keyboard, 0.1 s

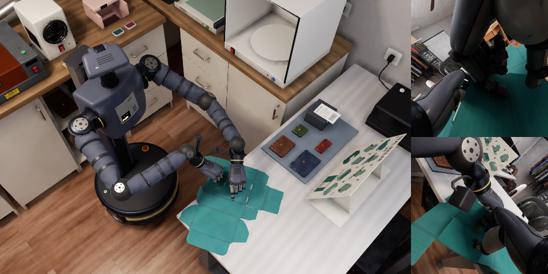R 23 1549 843, 8 100 -2, 95 -9 -29, 14, tips 15 25 124, 16 63 124, 6 44 74, -10 40 66, -21 39 60. L 102 1585 783, -1 93 -37, 3 37 93, 43, tips 15 -7 124, 15 -87 126, 6 -44 74, -10 -40 66, -21 -39 60. Base. Camera 2418, -1 82 57, 100 1 0

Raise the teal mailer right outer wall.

R> a13 r8 w3 l3 z6 index 0 2 0 L> z3
